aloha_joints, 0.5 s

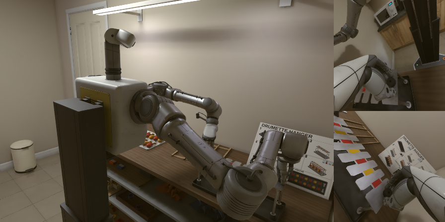R joints -21 67 22 114 74 -62 -13, 446 -612 176, 2 -8 -100, 94 33 -1, 20, tips 15 31 134, 26 68 135, 6 67 135, -11 47 60. L joints 87 3 -77 76 119 -72 -74, 447 -239 178, 1 1 -100, 91 41 1, 31, tips 15 -26 134, 26 -74 135, 7 -74 135, -11 -44 62. Torso joints 873. Base. Camera -482 -765 691, 73 63 -27, 66 -75 2
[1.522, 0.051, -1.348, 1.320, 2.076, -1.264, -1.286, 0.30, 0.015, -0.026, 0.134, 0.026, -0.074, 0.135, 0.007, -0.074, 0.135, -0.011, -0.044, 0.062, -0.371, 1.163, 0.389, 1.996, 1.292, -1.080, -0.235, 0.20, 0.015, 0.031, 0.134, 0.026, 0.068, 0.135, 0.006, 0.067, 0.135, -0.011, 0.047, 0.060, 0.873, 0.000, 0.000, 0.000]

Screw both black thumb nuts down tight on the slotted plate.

[1.710, 0.253, -1.729, 1.777, 1.620, -0.449, -0.048, 0.33, 0.014, -0.025, 0.134, 0.026, -0.076, 0.135, 0.007, -0.076, 0.135, -0.011, -0.044, 0.070, -0.273, 1.008, 0.258, 2.141, 0.614, -1.360, 0.669, 0.05, 0.011, 0.041, 0.131, 0.024, 0.063, 0.133, 0.007, 0.063, 0.134, -0.011, 0.047, 0.060, 0.874, 0.000, 0.000, 0.000]
